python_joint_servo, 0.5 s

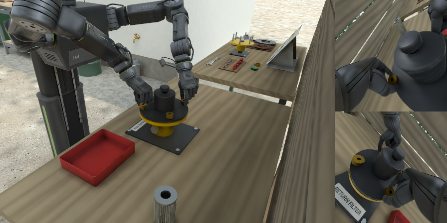R joints 118 24 -130 127 52 -58 109, 451 -51 138, -1 0 -100, 99 15 -1, 11, tips 14 22 104, 13 56 105, 6 37 57, -8 34 51, -17 33 46. L joints 105 32 -120 98 79 -35 34, 564 62 138, -1 1 -100, -77 64 2, 11, tips 11 -23 104, 13 -57 105, 5 -36 57, -8 -34 51, -17 -33 47. Torso joints 757. Base. Camera 906 -682 572, -42 75 -51, 86 51 4
right.servo_j([2.058, 0.427, -2.263, 2.225, 0.903, -1.014, 1.906])
right.gripper.move(0.011)
right.move_thumb(0.014, 0.022, 0.104)
right.move_index(0.013, 0.056, 0.105)
right.move_middle(0.006, 0.037, 0.057)
right.move_ring(-0.008, 0.034, 0.051)
right.move_little(-0.017, 0.033, 0.046)
left.servo_j([1.837, 0.563, -2.087, 1.712, 1.383, -0.614, 0.602])
left.gripper.move(0.011)
left.move_thumb(0.011, -0.023, 0.104)
left.move_index(0.013, -0.057, 0.105)
left.move_middle(0.005, -0.036, 0.057)
left.move_ring(-0.008, -0.034, 0.051)
left.move_little(-0.017, -0.033, 0.047)
torso.move(0.757)
base.move(0.000, 0.000, 0.000)

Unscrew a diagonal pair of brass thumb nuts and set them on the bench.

right.servo_j([2.038, 0.637, -2.307, 2.060, 1.567, -0.384, 0.227])
right.gripper.move(0.000)
right.move_thumb(0.013, 0.036, 0.100)
right.move_index(0.015, 0.041, 0.100)
right.move_middle(0.006, 0.037, 0.053)
right.move_ring(-0.008, 0.033, 0.049)
right.move_little(-0.017, 0.033, 0.044)
left.servo_j([1.829, 0.353, -2.047, 1.734, 1.075, -1.258, 1.837])
left.gripper.move(0.000)
left.move_thumb(0.015, -0.038, 0.100)
left.move_index(0.015, -0.040, 0.100)
left.move_middle(0.005, -0.037, 0.054)
left.move_ring(-0.008, -0.034, 0.049)
left.move_little(-0.017, -0.033, 0.044)
